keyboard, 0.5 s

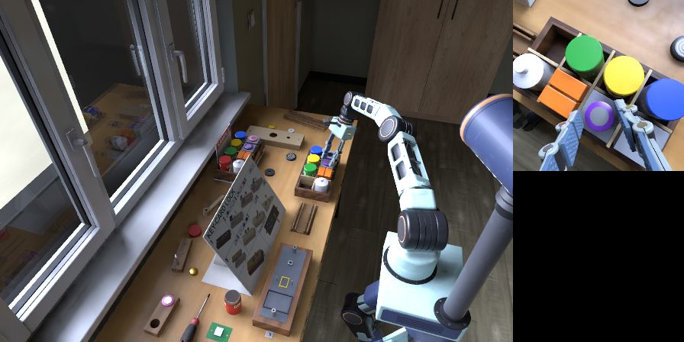R 283 1113 1340, -30 94 -15, -44 0 90, 48. Base. Camera 1214, -2 66 75, 100 3 0

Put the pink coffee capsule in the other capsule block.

> a42 r62 s47 e2 l1 z11
